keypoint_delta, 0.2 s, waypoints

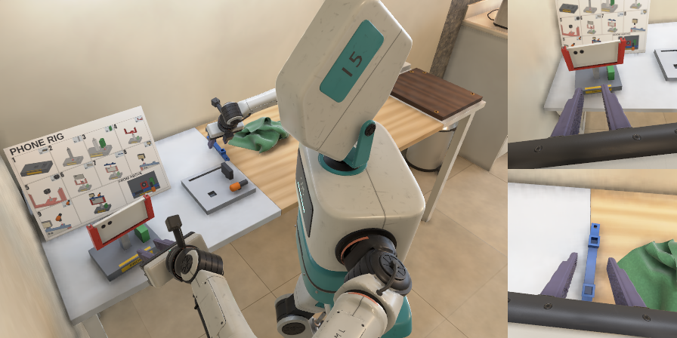R -139 923 1263, -26 83 49, 88 -1 48, 54. L -239 739 589, -57 55 61, 72 -1 69, 33. Base. Camera 954, 0 64 77, 100 0 0

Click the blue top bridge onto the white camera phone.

R499514501499500500499501500 L500500500500499500500500500 B500500500
